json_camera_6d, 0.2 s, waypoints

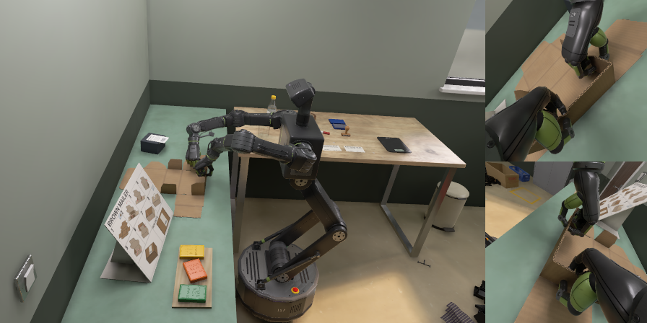R -250 39 2097, 6 85 52, -3 52 -85, 0, tips 21 34 106, 20 49 104, 6 49 67, -10 43 56, -22 42 51. L -198 85 1977, 11 88 47, 98 -1 -20, 0, tips 19 -36 105, 19 -52 106, 7 -46 64, -10 -43 56, -22 -42 51. Base. Camera 1130, 9 -86 -50
{"right": {"position": [-0.250, 0.039, 2.097], "rotation": [0.998, -0.036, -0.060, -0.033, 0.520, -0.854], "gripper": 0.000, "thumb": [0.021, 0.034, 0.106], "index": [0.020, 0.049, 0.104], "middle": [0.006, 0.049, 0.067], "ring": [-0.010, 0.043, 0.056], "little": [-0.022, 0.042, 0.051]}, "left": {"position": [-0.198, 0.085, 1.977], "rotation": [0.173, -0.481, 0.859, 0.979, -0.012, -0.203], "gripper": 0.000, "thumb": [0.019, -0.036, 0.105], "index": [0.019, -0.052, 0.106], "middle": [0.007, -0.046, 0.064], "ring": [-0.010, -0.043, 0.056], "little": [-0.022, -0.042, 0.051]}, "base": [0.000, 0.000, 0.000]}

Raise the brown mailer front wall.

{"right": {"position": [-0.250, 0.039, 2.096], "rotation": [0.997, -0.034, -0.067, -0.040, 0.513, -0.857], "gripper": 0.005, "thumb": [0.021, 0.029, 0.106], "index": [0.020, 0.053, 0.104], "middle": [0.006, 0.049, 0.066], "ring": [-0.010, 0.043, 0.056], "little": [-0.021, 0.042, 0.051]}, "left": {"position": [-0.196, 0.093, 1.981], "rotation": [0.179, -0.477, 0.861, 0.977, -0.018, -0.213], "gripper": 0.000, "thumb": [0.020, -0.053, 0.096], "index": [0.022, -0.037, 0.097], "middle": [0.007, -0.045, 0.063], "ring": [-0.011, -0.043, 0.056], "little": [-0.022, -0.042, 0.051]}, "base": [0.000, 0.000, 0.000]}
